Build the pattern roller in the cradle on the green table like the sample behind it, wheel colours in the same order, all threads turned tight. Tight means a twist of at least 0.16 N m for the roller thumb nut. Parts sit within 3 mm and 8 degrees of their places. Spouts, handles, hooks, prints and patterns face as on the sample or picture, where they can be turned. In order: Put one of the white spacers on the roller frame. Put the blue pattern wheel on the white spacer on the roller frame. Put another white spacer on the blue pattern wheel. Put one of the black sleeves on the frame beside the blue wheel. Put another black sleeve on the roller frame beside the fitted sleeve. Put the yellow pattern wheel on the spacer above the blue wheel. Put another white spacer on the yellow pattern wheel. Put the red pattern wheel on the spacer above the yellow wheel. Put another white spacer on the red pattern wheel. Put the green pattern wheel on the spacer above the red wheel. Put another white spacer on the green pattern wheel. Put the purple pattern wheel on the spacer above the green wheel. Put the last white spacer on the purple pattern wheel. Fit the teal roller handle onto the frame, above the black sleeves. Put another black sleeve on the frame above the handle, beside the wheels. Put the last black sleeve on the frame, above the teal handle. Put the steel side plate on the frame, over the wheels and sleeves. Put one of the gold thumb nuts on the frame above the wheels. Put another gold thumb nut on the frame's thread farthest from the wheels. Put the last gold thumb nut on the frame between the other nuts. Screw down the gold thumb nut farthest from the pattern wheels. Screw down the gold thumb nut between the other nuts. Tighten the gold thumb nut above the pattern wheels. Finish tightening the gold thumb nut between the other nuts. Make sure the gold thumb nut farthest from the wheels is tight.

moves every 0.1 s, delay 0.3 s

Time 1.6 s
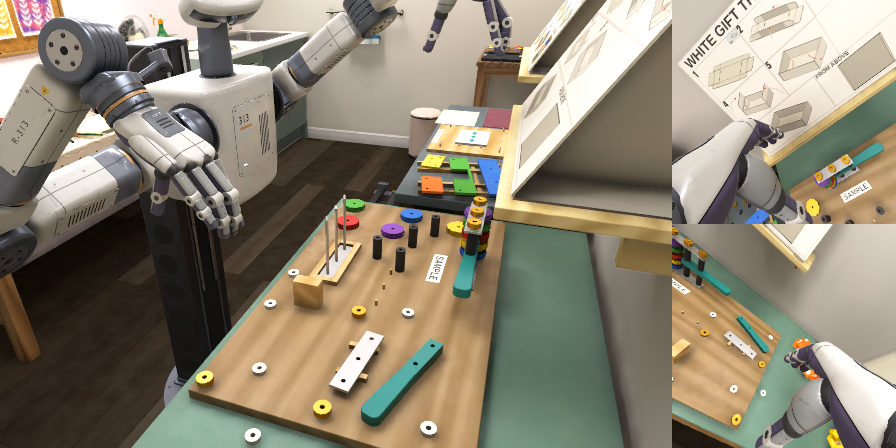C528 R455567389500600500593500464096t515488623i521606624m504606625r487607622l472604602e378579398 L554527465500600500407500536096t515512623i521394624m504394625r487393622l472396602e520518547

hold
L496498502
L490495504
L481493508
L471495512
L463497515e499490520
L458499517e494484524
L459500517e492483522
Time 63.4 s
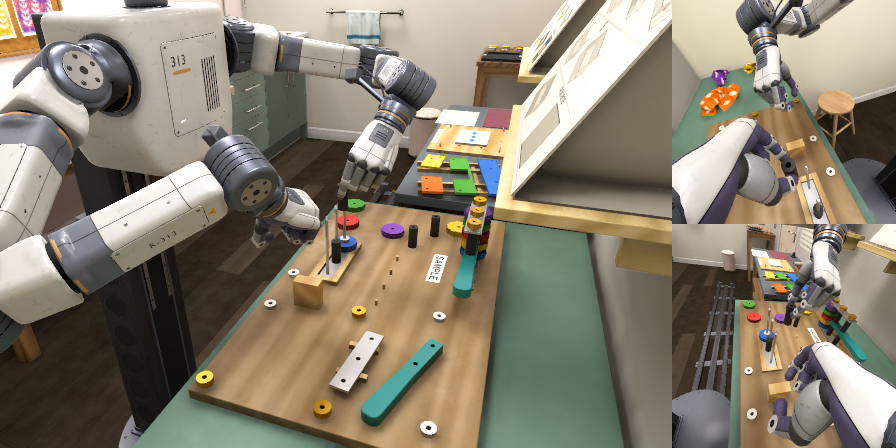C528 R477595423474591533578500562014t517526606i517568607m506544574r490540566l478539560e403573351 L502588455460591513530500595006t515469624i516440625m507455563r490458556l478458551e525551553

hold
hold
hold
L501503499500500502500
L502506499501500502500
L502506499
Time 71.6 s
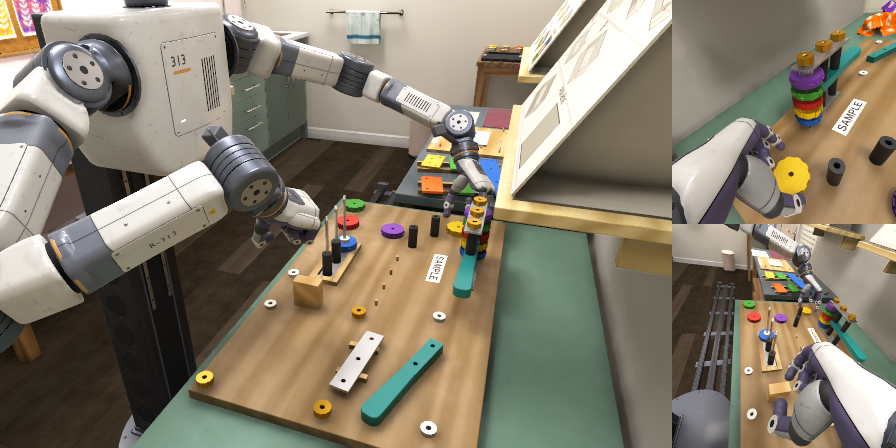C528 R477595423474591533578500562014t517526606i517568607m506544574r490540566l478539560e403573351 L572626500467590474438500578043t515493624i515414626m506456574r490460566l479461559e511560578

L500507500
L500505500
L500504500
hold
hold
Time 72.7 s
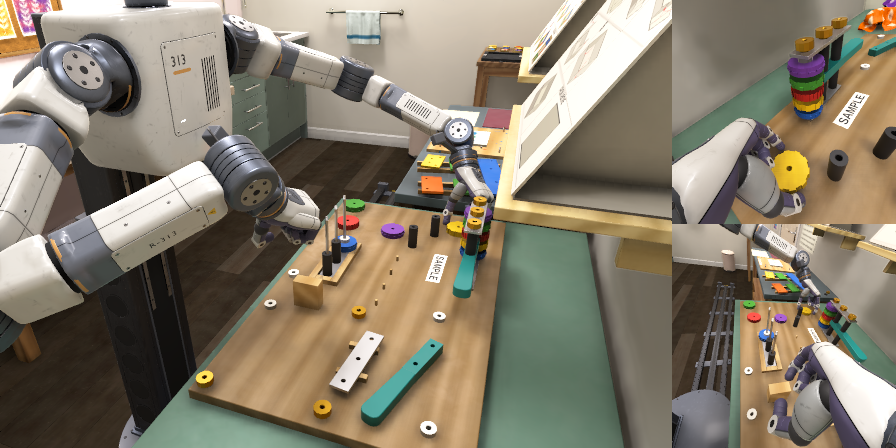C528 R477595423474591533578500562014t517526606i517568607m506544574r490540566l478539560e403573351 L572631500467590473438500578040t515490624i515415626m506456574r490460566l479461559e511562577

Lt500497500i500504500
Lt500497500i500505500
Lt500499500i500502500
Lt501493499i501507499m500500498r500500498l500500499
Lt501487498i501512498m500500497r500500497l501500497
Lt501486498i501513498m500500497
Lt501484498i501515498m500500497r500500497
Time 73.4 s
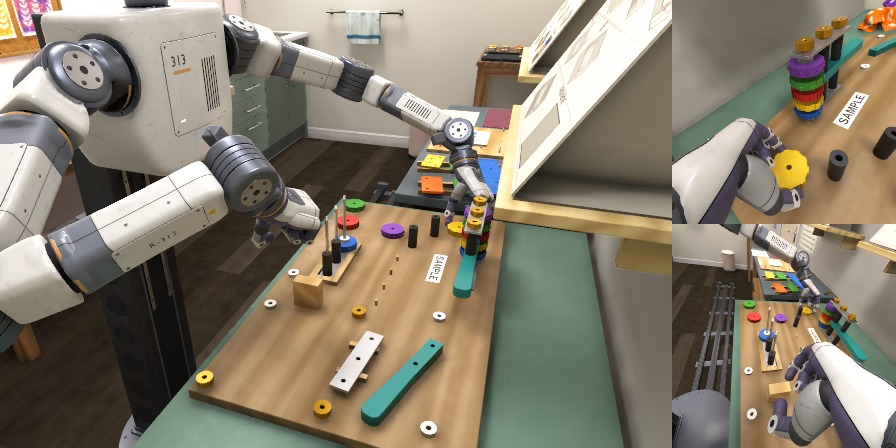C528 R477595423474591533578500562014t517526606i517568607m506544574r490540566l478539560e403573351 L572631500467590474438500578033t515486624i515420626m506456574r490460566l479461559e511562577

Lm500500497r500500497l501500497
Lm500500497
Lm500500497r500500497
Lm500500497r499500497l500500498
R503498497500501500500t500499500i500501500 L500498500
R507495491501502500500 L500495500t500485498m500500497r500499497l500499498
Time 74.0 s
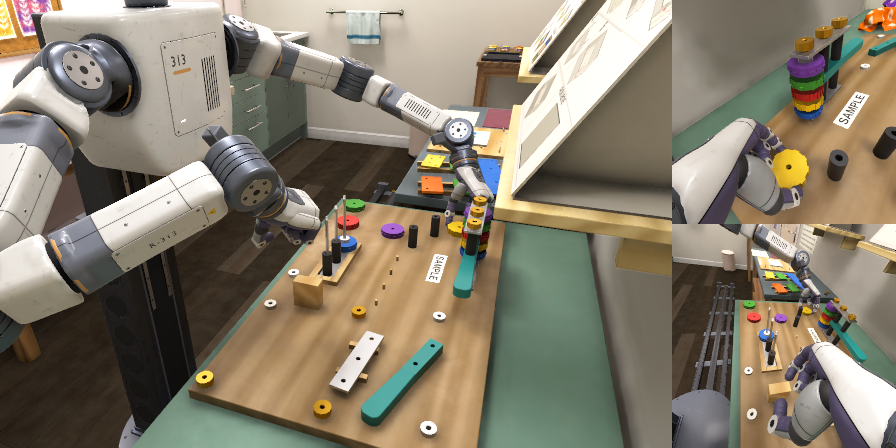C528 R477595423474591533578500562014t517526606i517568607m506544574r490540566l478539560e403573351 L572631500467590474438500578031t515484624i515421625m506456569r491460562l479461555e511562577

R513495484501503500500 L500489500
R518500478500504500500 L500484500
R524509472500505500500 L498477499m500499498r499499499l500499499
R528517467500506500500 L494472498
R531522464500506500500 L485471495500499500500
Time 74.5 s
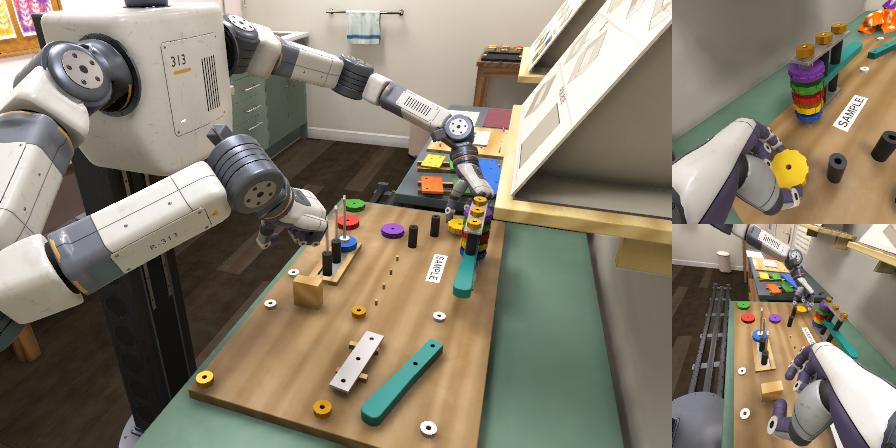C528 R480594420475591534580500560015t517525606i517568607m506544574r490540566l478539560e404573351 L572629500467590473438500578031t515484624i515421625m506456564r490459557l479460552e511561577

R531524464499507500500 L475476493t501485498r500499499l500499500e491482519
R531524464499507500500 L465478490500498500500
R531524463500507500500 L458479488500498500500
R531525463500507500500 L453480486500497500500
R531525463499507500500 L452480485500497500500
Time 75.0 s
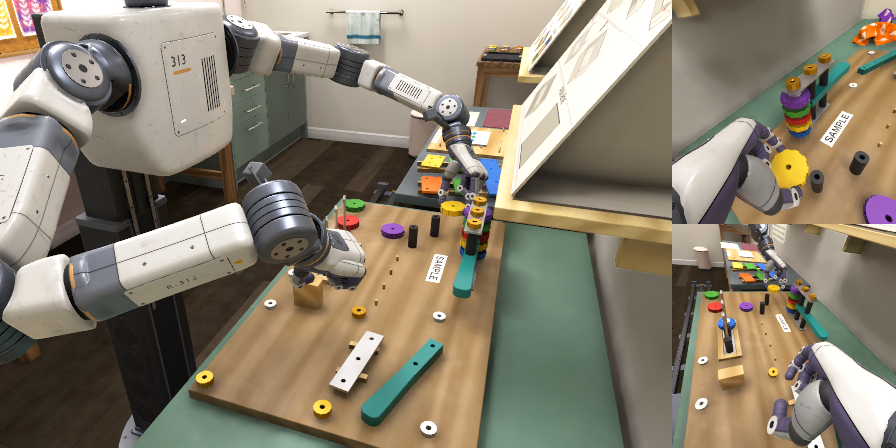C528 R496603402478590537586500551016t517525606i517569607m506544574r490540566l478539560e408575353 L565615498467591473437500577031t515484624i515421625m506455563r490458556l478459551e509554584

R531524463499507499500 L452480485500497501500
R531524463499507499500 L452479485499498501500
R531524463499507500500 L452480486499498501500
R531524464499507500500 L452480486500498501500
R530523466500507500500 L453480486500497501500
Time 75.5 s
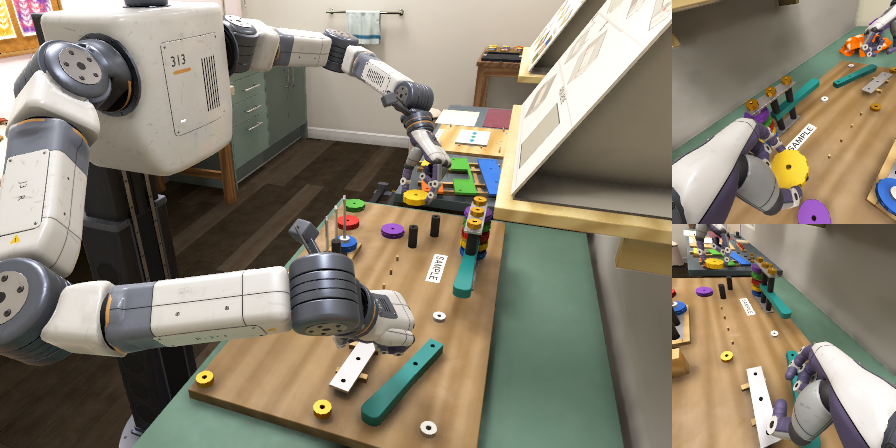C528 R512615383483590539591500540016t517525606i517569607m506544574r490540566l478539560e417579356 L541605491469591472433500574031t515484624i515421625m506455563r490458556l478458551e502547593

R528521468500506499500 L453480485500497500500
R522517474499505499500 L456484486500497500500
R516512482 L461490488e505498496
R509508490499502500500 L469498491500499501500e505502496
R504503496 L478503494500499501500e504504496
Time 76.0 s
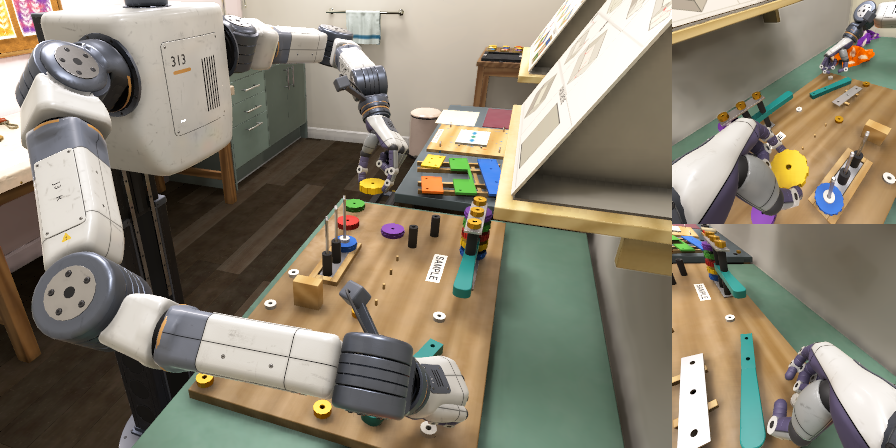C528 R527627366487590541595500530016t517525606i517569607m506544574r490540566l478539560e432580362 L517595483471591470430500571031t515484624i515421625m506455563r490458556l478458551e499544597

L487505496
L494504498
R500500500
L500500500
hold
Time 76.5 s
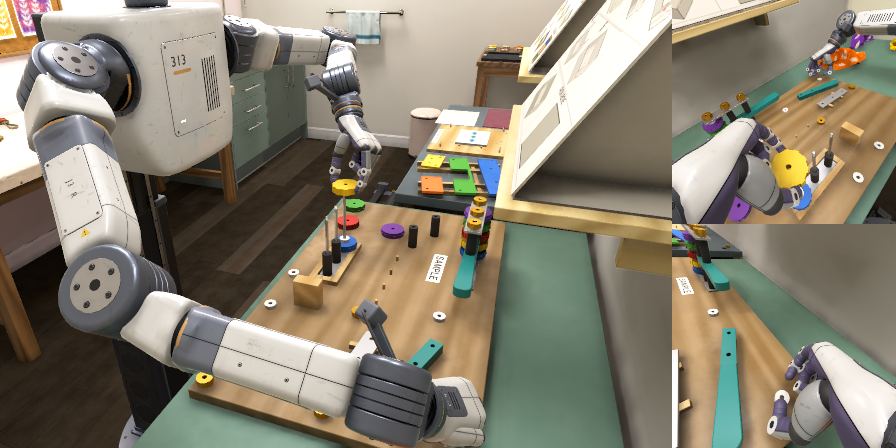C528 R530630363488590541596500528016t517525606i517569607m506544574r490540566l478539560e439579364 L505595479471591470428500569031t515484624i515421625m506455563r490458556l478458551e501546595

hold
L500502501
L500505502
L500506502
L500506501
L500506500
L500507500
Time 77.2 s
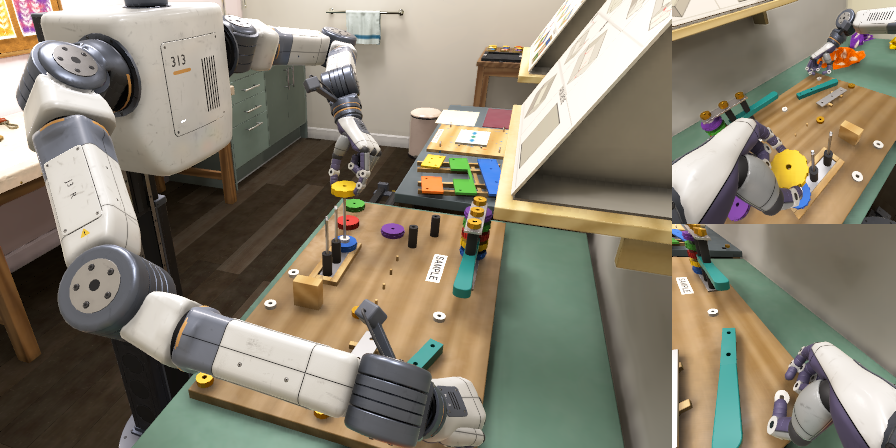C528 R530630363488591541596500528016t517525606i517569607m506544574r490540566l478539560e439579364 L505596480470591470428500570031t515484624i515421625m506455563r490458556l478458551e501546595

hold
hold
hold
R500504500 L500512500
R500509500 L500524500
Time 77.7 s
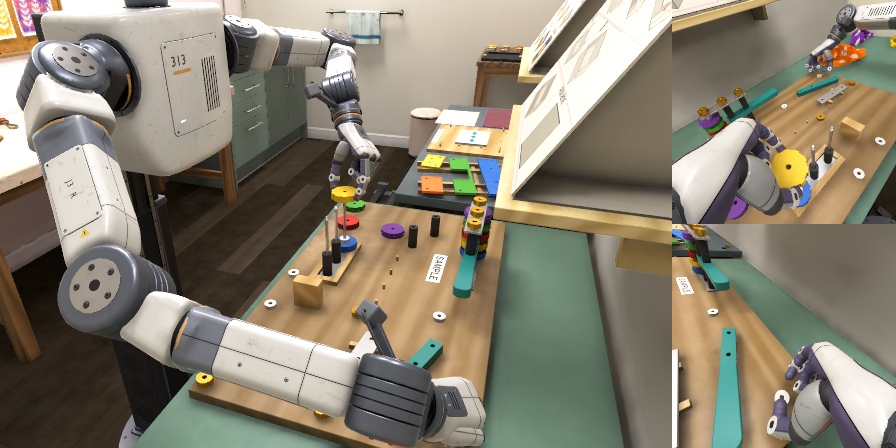C528 R530630363488591541596500528016t517525606i517569607m506544574r490540566l478539560e439579364 L505599480470591470428500570031t515484624i515421625m506455563r490458556l478458551e500547595

R500513500 L500536500
R501512500 L500539500
R500510500 L500539500
R500507500 L500534500
L500524500
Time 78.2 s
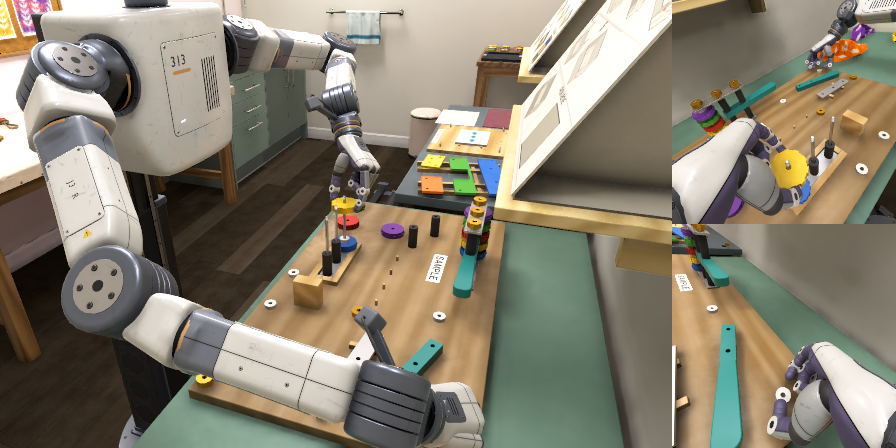C528 R530633363488591541596500528016t517525606i517569607m506544574r490540566l478539560e439580365 L505607480470591470428500570031t515484624i515421625m506455563r490458556l478458551e500551594

L500515500
L500506500
hold
hold
Rt500505501i500496501 L500500500t501488499i501511499
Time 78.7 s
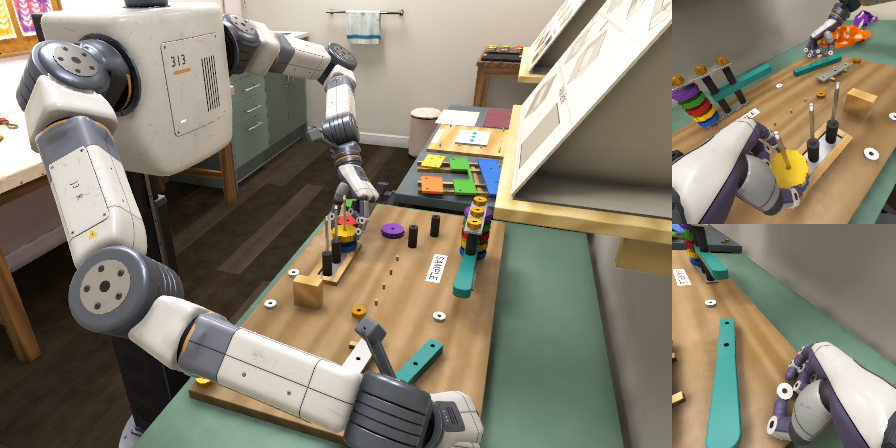C528 R530636363488591541596500528016t517525606i517569607m506544574r490540566l478539560e440581366 L505621480470591470428500570031t515484624i515421625m506455563r490458556l478458551e500557592

Lt500496500i500504500
Ri500495500 Lt500501500i500499500
Ri501495500 Lt500503500i500497500
Ri501495500 Lt500505500i500495500
Rt500502500i501495500 Lt500507500i500494500m500501505r500500503l500501501
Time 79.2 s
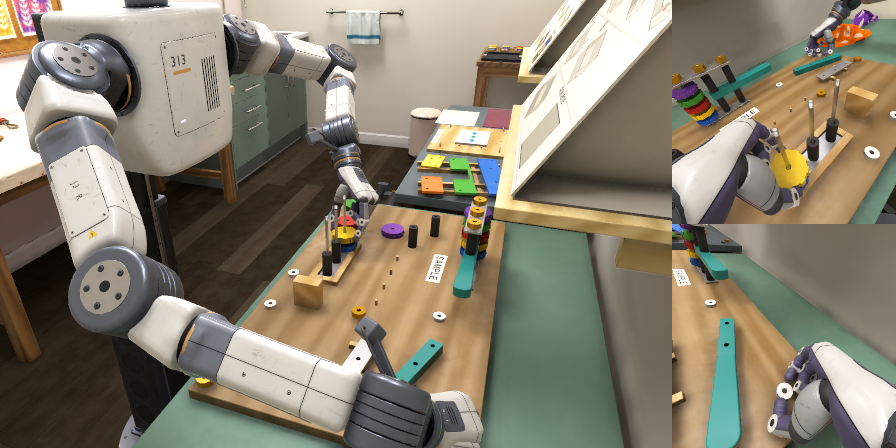C528 R530636363488591541596500528013t518527606i517567608m506544574r490540566l478539560e440581366 L505622480470591470428500570031t515484624i515421625m506455563r490458556l478458551e500558592

Rt500500499i500499499 Lt500505500i500497500m500501506r500501504l501502505
Rt500502498i500497498m500500498r500500498l501501498 Lt500502500m500500506r500502507l500501504
Rt500505497i500495497m500500497r500500497 Lm500500506l500501503
Rt500503498i500497498m500500497l501501497 Lm500500506r500500504l500500502
Rt500502500m500500497r500500497 Lr500500502
